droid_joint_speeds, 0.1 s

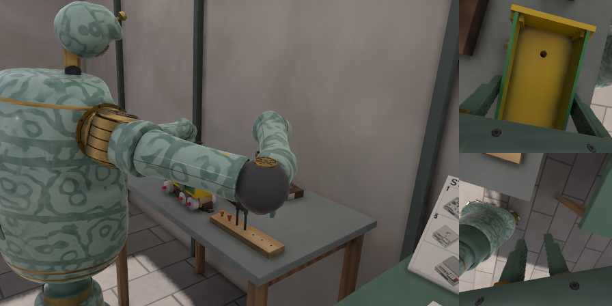R joints 80 70 -72 120 125 -116 -123, 400 -330 221, 0 0 -100, 50 -86 0, 26. L joints 55 32 -48 75 101 -104 -30, 543 206 75, 0 -31 -95, -100 2 -1, 91. Torso joints 355. Base. Camera -242 -958 658, 60 73 -31, 78 -62 4

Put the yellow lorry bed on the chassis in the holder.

[0.00, 0.00, 0.00, 0.00, 0.00, 0.00, 0.00, 0.77, -0.01, -0.01, 0.00, -0.01, -0.02, 0.02, -0.01, 0.26, 0.000, 0.000, 0.000, 0.00]
